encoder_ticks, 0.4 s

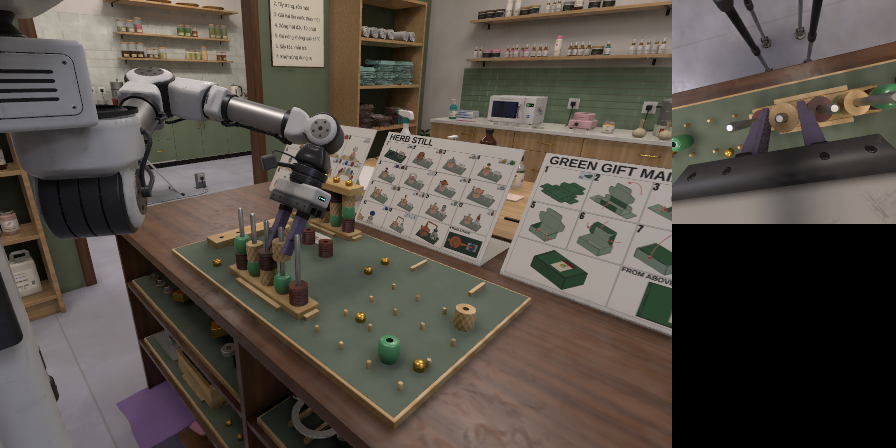R joints -62 108 92 126 50 93 120, 517 -9 133, -50 -1 -87, -1 100 0, 34. Torso joints 605. Base. Camera 137 -560 431, 64 68 -36, 73 -69 1
1338,3272,3096,3480,2621,3104,3410,34,605,0,0,2048

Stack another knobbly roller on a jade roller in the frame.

1351,3242,3146,3485,2674,3077,3411,49,605,0,0,2048
